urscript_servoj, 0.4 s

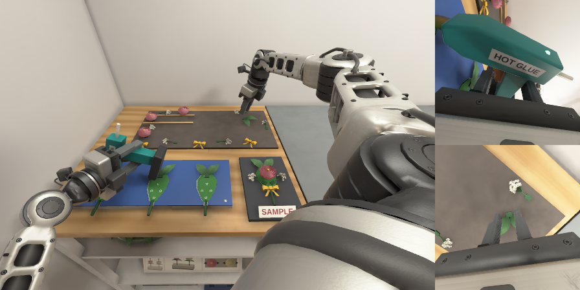R joints 91 69 -102 47 -74 69 -30, 484 -616 913, 26 3 -97, 9 -100 0, 25. L joints 33 1 -41 86 66 -39 -137, 499 -164 956, 34 -93 -18, -5 -21 98, 47. Torso joints 400. Base. Head -46 40. Camera 100 -61 1282, 54 -55 -64, -71 -70 0
servoj([1.5926, 1.2090, -1.7865, 0.8267, -1.2979, 1.2016, -0.5154]) # right
rq_move(196) # right
servoj([0.5793, 0.0228, -0.7200, 1.5050, 1.1482, -0.6894, -2.3862]) # left
rq_move(146) # left
set_torso([0.400])
set_base([0.000, 0.000, 0.0000])
set_head([-0.7957, 0.6995])

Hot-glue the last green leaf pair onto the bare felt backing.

servoj([1.5050, 1.1632, -1.7780, 0.7635, -1.2514, 1.1340, -0.5573]) # right
servoj([0.5761, 0.0253, -0.7198, 1.5066, 1.1551, -0.6845, -2.3960]) # left
rq_move(159) # left
set_base([0.000, 0.000, -0.0001])
